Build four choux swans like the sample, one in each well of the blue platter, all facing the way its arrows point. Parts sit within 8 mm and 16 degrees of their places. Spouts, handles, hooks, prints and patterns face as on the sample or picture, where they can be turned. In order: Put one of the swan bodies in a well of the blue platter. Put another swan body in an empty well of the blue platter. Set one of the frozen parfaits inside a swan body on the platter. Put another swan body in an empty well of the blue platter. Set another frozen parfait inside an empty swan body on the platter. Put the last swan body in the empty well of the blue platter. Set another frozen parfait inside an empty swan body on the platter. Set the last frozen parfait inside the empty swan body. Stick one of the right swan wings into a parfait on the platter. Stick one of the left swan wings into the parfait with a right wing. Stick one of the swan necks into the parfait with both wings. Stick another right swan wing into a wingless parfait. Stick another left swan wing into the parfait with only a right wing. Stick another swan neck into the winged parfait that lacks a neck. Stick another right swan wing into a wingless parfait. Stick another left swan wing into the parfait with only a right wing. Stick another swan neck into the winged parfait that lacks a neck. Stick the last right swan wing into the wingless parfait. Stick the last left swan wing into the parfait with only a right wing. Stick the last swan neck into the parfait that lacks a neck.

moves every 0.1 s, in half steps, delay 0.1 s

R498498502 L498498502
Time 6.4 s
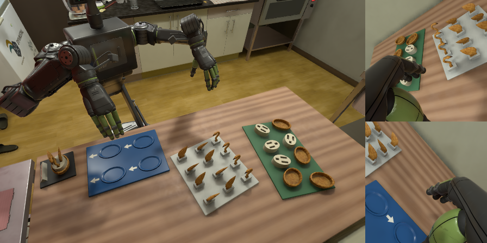C547 R442621360500600501560501420096t515488623i521606624m504606625r487607622l472604602e361611377 L521622423500600501439499579096t515512623i521394624m504394625r487393622l472396602e522612506

B500502498
B500506491
B500513482
B500520473
B500527465
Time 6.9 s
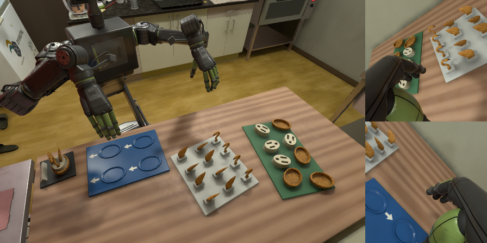C547 R439621360500600501557501418096t515488623i521606624m504606625r487607622l472604602e360611379 L521621420500600501442499581096t515512623i521394624m504394625r487393622l472396602e524612504

B501532458
B501538450
B502542443
B502547437
B502551432
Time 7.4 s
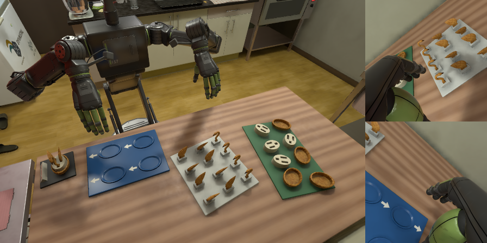C547 R430621366500600501541501409096t515488623i521606624m504606625r487607622l472604602e356611397 L522621410500600501458499591096t515512623i521394624m504394625r487393622l472396602e539612492

B503554427
B503557424
B503559421
B504560419
B504560418
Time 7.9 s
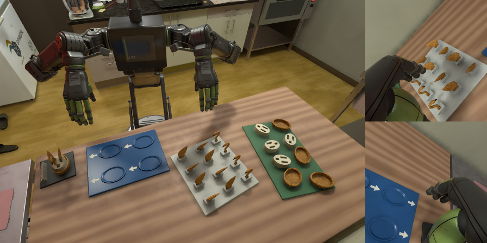C547 R418621376500600501514501401096t515488623i521606624m504606625r487607622l472604602e356611427 L518621393500600501485499599096t515512623i521394624m504394625r487393622l472396602e557612468

B504561419
B503560420
B503558422
B503555425
B503553429
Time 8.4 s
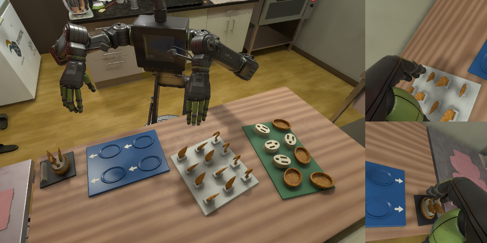C547 R409621391500600501483501401096t515488623i521606624m504606625r487607622l472604602e365611458 L510622376501600501516499599096t515512623i521394624m504394625r487393622l472396602e569612436

B502549434
B502545439
B502540446
B501535453
B500529461
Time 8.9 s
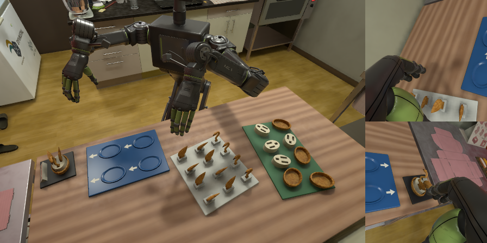C547 R405621403500600501461501408096t515488623i521606624m504606625r487607622l472604602e378611480 L500622366501600501538499592096t515512623i521394624m504394625r487393622l472396602e571612408

B500524469
B500517477
B500510486
B500504494
hold
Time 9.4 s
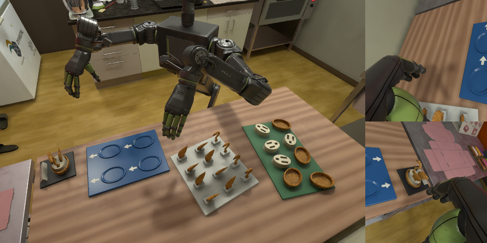C547 R405621408500600501453501412096t515488623i521606624m504606625r487607622l472604602e386611489 L495622362501600501546499589096t515512623i521394624m504394625r487393622l472396602e570612397

hold
hold
hold
hold
Lr500502500
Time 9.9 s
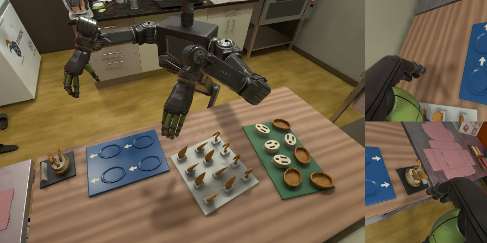C547 R404621409501600501453501412096t515488623i521606624m504606625r487607622l472604602e386611489 L495622363501600500546499589096t515512623i521394624m504394625r487393622l472396602e570612396

Li501500500m501500500r500520501l501508504
Li502500500r501551487l503537506
Li502500500m502500500r502561457l507561486
Lr502540448l506551460
Lr502513465l504524457
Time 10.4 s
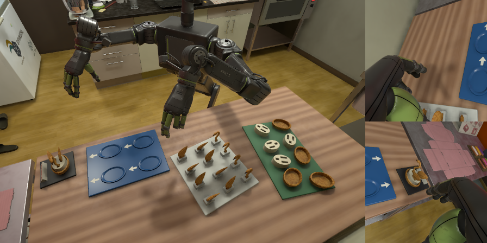C547 R404621409501600501453501412096t515488623i521606624m504606625r487607622l472604602e386611489 L495622363501600500546499589096t515512623i523395624m506394625r489459582l478458588e570612396

Lr501501488l500503472
Ll500500492
L504498503t500495501i500507501m500506500r500499496l500500496
L518498499500496500500t500488501i500508501m500512500
L540498495500494500500t500492501i501507501m500512500
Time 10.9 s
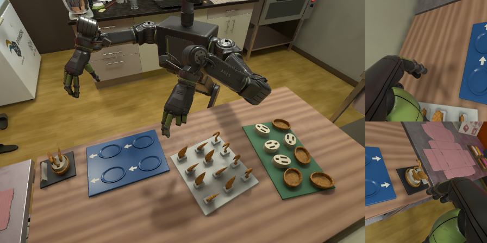C547 R404621409501600501453501412096t515488623i521606624m504606625r487607622l472604602e386611489 L495622363501600500546499589095t515509624i523399625m506398625r490460568l479461561e570612396

L571496489500492500500t500494500i501505500m500505500
L597496483500490500500t500499500i500501500
L615498481500488500500t500492501i500502500m500503500r500500499l500499499
L626498480500488500500t500498500i500502500m500501500r500501500
L630498479500486500500t500494500i500503500m500503500r500500499
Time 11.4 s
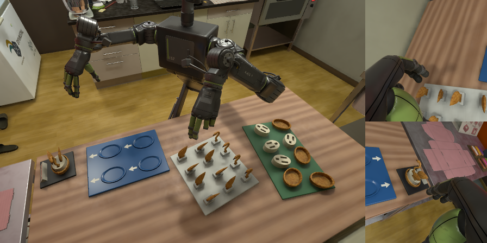C547 R404621409501600501453501412096t515488623i521606624m504606625r487607622l472604602e386611489 L519622358501600501538499593077t515498625i524405626m506407625r490460566l478461559e586614402

L628502477500486500500t500502500m500499500r500500501l501500500
L626502477498486500500m500499500e575492555
L626504478498484500500t500503500m500499500
L628506481500484500500
L628510479500484500500
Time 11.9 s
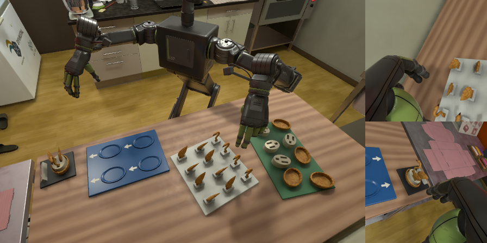C547 R404621409501600501453501412096t515488623i521606624m504606625r487607622l472604602e386611489 L554623351500600500524500597077t515499625i524407626m506407625r490460567l479461559e607613416

L626512478500484500500r500500499
L626514478500484500500
L626516480498484500500
L624520480498484498500
L624524480498484498500
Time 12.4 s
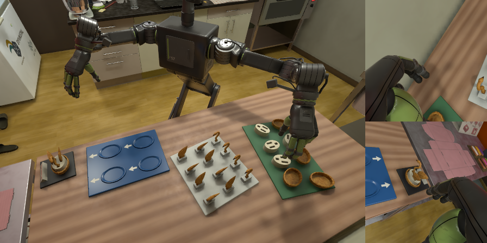C547 R404621409501600501453501412096t515488623i521606624m504606625r487607622l472604602e386611489 L589628344500600500510500600077t515499625i524407626m506407625r490460566l479461559e619612430

L622530480500484500500
L622536480500484500500
L618542479498486500500
L613550482498488498500
L603560484498488498500
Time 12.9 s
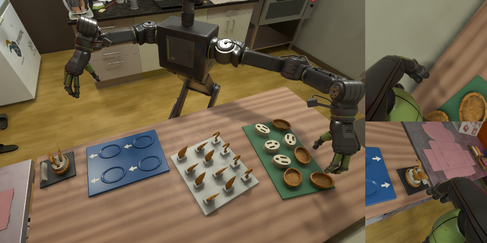C547 R404621409501600501453501412096t515488623i521606624m504606625r487607622l472604602e386611489 L622638337499600500496500600077t515499625i524407626m506407625r490460566l479461559e622611434

L577564488498488498500
L550566493500490500500
L523554496500492500500
L506538499
L498518502498498498500
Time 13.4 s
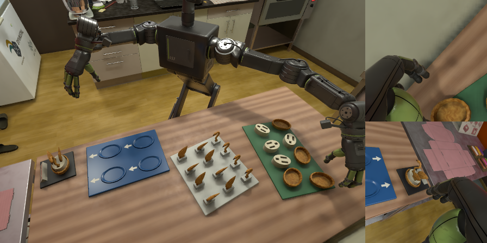C547 R404621409501600501453501412096t515488623i521606624m504606625r487607622l472604602e386611489 L638655334499600501487499599077t515499625i524407626m506407625r490460566l479461559e620613431

hold
L499496504
hold
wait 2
R499498504 L497496504
R497496506 L495494505
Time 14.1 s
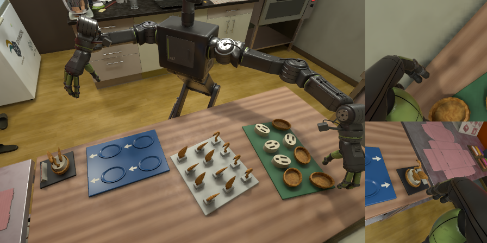C547 R404621409500600501453501412096t515488623i521606624m504606625r487607622l472604602e386611489 L638656334500600500487500599077t515499625i524407626m506407625r490460566l479461559e621613432

hold
hold
hold
L504522509500496502500
L507548518500492502500
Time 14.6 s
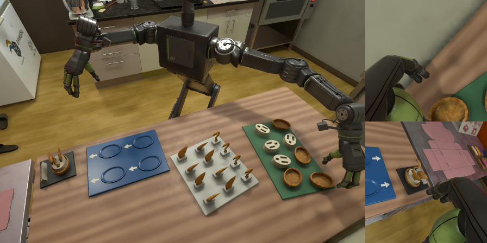C547 R404621409501600501453501412096t515488623i521606624m504606625r487607622l472604602e386611489 L638657334500600500486500599077t515499625i524407626m506407625r490460566l479461559e621612432

L511558520500490500500
L509554520500490500500
L504548513
L501538506
L498526502
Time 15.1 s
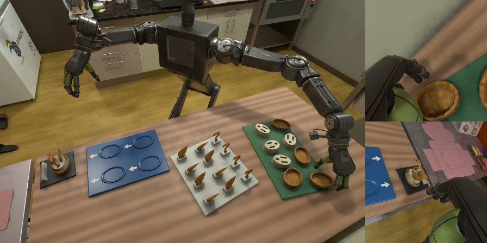C547 R404621409501600501453501412096t515488623i521606624m504606625r487607622l472604602e386611489 L640672338499600500479500598077t515499625i524407626m506407625r490460566l479461559e623611436

L500514502
L500504502
hold
hold
Lt500497500i500504500m500505500
hold
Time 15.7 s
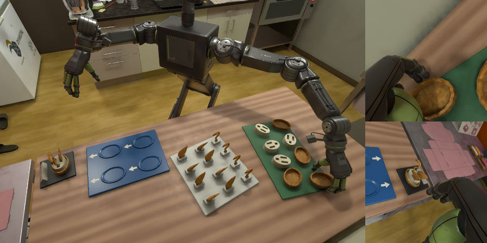C547 R404621409501600501453501412096t515488623i521606624m504606625r487607622l472604602e386611489 L640675338499600500479500598077t515499625i524408626m506407625r490460566l479461559e622612435

Lt500497500i500504500m500505500
Lt500497500i500504500m500505500
Lt500497500i500504500m500505500
Lt500497500i500505500m500505500
Lt500497500i500505500m500505500
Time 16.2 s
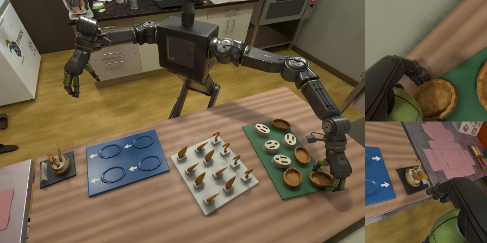C547 R404621409501600501453501412096t515488623i521606624m504606625r487607622l472604602e386611489 L640675338499600500479500598064t515495625i524415626m506416625r490460566l479461559e622612435

Lt500502500i500505500m501500500
Li500505500m500499500
Lt499500500i500500499m500501500
Lt500493500i500501500m500503500
Lt501488500i500502500m500505499r500500497l500500497
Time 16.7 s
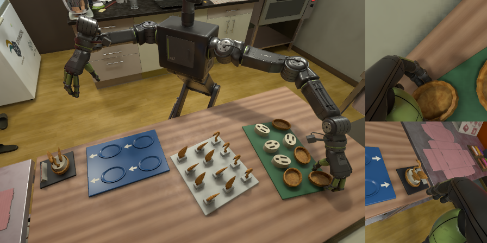C547 R404621409501600501453501412096t515488623i521606624m504606625r487607622l472604602e386611489 L640675338499600500479500598063t515496625i524419625m506417626r490460566l479461559e622612435

Lt501490500
Li499505500m500506499r500500497
Lr500500497l501500498
Ll501499498
Lr500500497l500499498
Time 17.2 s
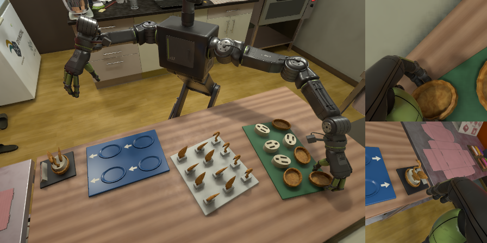C547 R404621409501600501453501412096t515488623i521606624m504606625r487607622l472604602e386611489 L640675338499600500479500598059t516493625i523420626m506418625r491460561l479460555e622612435

L499494504
L497480504500502500500r500500497l500500498
L491464504500508500500
R499498504 L468448510498518500500r499499498l500499498
L442438516498526500500e515486527
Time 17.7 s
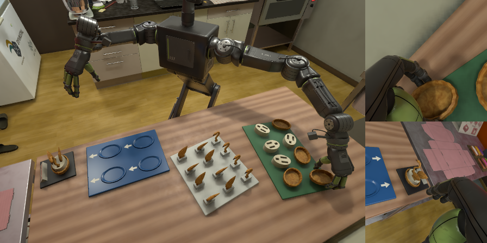C547 R404621409500600501453501412096t515488623i521606624m504606625r487607622l472604602e386611489 L638670338500600500484500599059t516494625i523420626m506418625r491460558l479460552e623611436

L414440523500532500500
L393448527500536500500r500499499l500499499
L382458531500540500500
L380466531500542500500
L380472531502544500500r500498499
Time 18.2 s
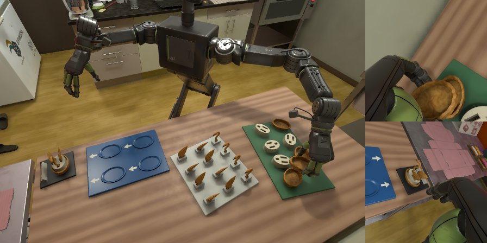C547 R404621409501600501453501412096t515488623i521606624m504606625r487607622l472604602e386611489 L612657345500600499517501599059t516494625i523420626m506418625r490459556l478458551e626607443

L378476530502546500500
L376480532500550500500
L376484532500552502500
L378486532502552502500
L376488530502552500500
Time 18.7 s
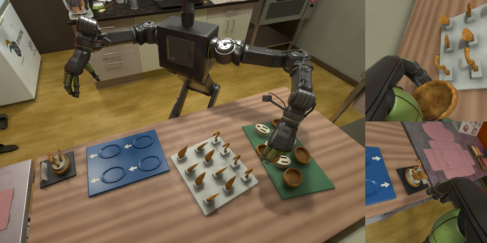C547 R404621409501600501453501412096t515488623i521606624m504606625r487607622l472604602e386611489 L580652354500600500559500581059t516494625i523420626m506418625r490457556l478458551e625608442

L376490530500554500500
L378494532500556500500
L378496532500556500500
L378498532500554502500t499491500i500504500
L378498532500554502500e440528428
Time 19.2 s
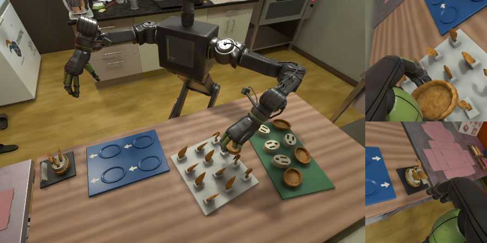C547 R404621409500600501453501412096t515488623i521606624m504606625r487607622l472604602e386611489 L546651362501600500591499541059t516493625i523420626m506418625r490457556l478458551e618615428

L378500532500556500500e428528426
L376502532500556500500e418524426
L378506532500554500500
L378506530500552500500
L378510532500550500500
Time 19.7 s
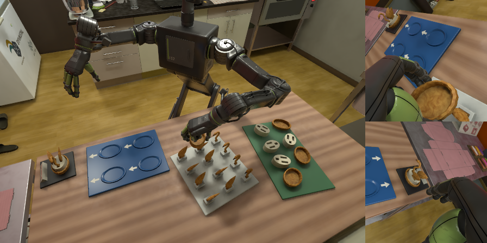C547 R404621409500600501453501412096t515488623i521606624m504606625r487607622l472604602e386611489 L513652370501600500599499490059t515493625i524420626m506418625r490457556l478458551e597622409

L378512532500548502500
L380514533500548502500
L380518531500546500500e376504469
L382524531498544500500
L389528530498540500500t501491500i500504499
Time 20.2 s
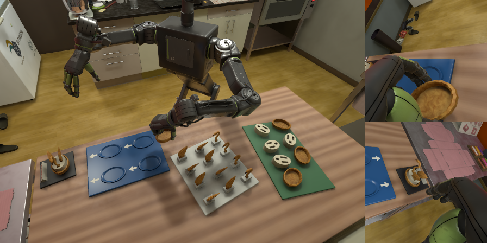C547 R404621409500600501453501412096t515488623i521606624m504606625r487607622l472604602e386611489 L480657379501600500585499447059t515493625i524420626m506418625r490457556l478458551e566627397

L397534530500536500500
L418536524500534502500
L442538516498532502500
L470536509498524502500
L491530504500516500500
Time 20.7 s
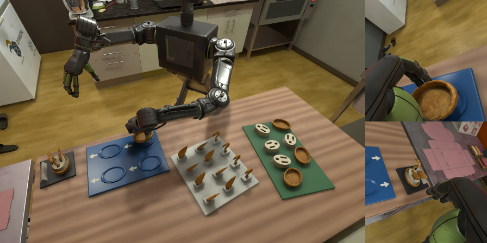C547 R404621409501600501453501412096t515488623i521606624m504606625r487607622l472604602e386611489 L457667385501600500563499422059t515494625i524420625m506418625r490457556l478458551e536628398

L502516500
L504504501
hold
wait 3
L504498501
L506498501
